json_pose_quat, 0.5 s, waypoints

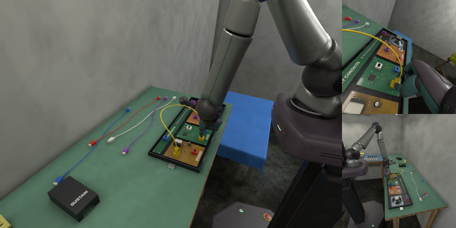R 380 -50 51, 14 -9 -99, -31 -95 4, 2, tips 14 35 123, 16 59 126, 7 45 63, -10 43 56, -22 41 51. Base. Camera 362 635 557, 19 -82 -53, -97 -25 4
{"arm": {"position": [0.380, -0.050, 0.051], "rotation": [0.034, 0.984, -0.155, 0.079], "gripper": 0.002, "thumb": [0.014, 0.035, 0.123], "index": [0.016, 0.059, 0.126], "middle": [0.007, 0.045, 0.063], "ring": [-0.010, 0.043, 0.056], "little": [-0.022, 0.041, 0.051]}, "base": [0.000, 0.000, 0.000]}

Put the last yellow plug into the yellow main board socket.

{"arm": {"position": [0.381, -0.049, 0.043], "rotation": [0.038, 0.983, -0.160, 0.077], "gripper": 0.000, "thumb": [0.020, 0.069, 0.106], "index": [0.023, 0.022, 0.105], "ring": [-0.010, 0.043, 0.055], "little": [-0.021, 0.041, 0.052]}}
